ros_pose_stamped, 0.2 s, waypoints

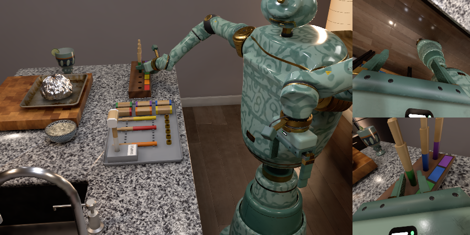R 366 -787 85, 45 -82 -35, -87 -48 0, 30. L 297 402 273, 0 0 -100, 0 -100 0, 110. Base. Camera 776 964 837, -28 -81 -52, -94 34 -2
right_pose: {position: {x: 0.3664, y: -0.7869, z: 0.0849}, orientation: {x: 0.707, y: -0.415, z: 0.492, w: 0.292}}
right_gripper: {position: 0.0296}
left_pose: {position: {x: 0.2967, y: 0.4020, z: 0.2731}, orientation: {x: -1.000, y: 0.000, z: 0.001, w: 0.000}}
left_gripper: {position: 0.1100}
base: {forward: 0.0000, left: 0.0000, turn_left: 0.000}

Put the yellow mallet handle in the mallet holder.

right_pose: {position: {x: 0.3619, y: -0.7791, z: 0.0875}, orientation: {x: 0.708, y: -0.416, z: 0.490, w: 0.292}}
left_pose: {position: {x: 0.2968, y: 0.4020, z: 0.2730}, orientation: {x: -1.000, y: 0.000, z: 0.001, w: 0.000}}
base: {forward: -0.0001, left: 0.0002, turn_left: 0.000}
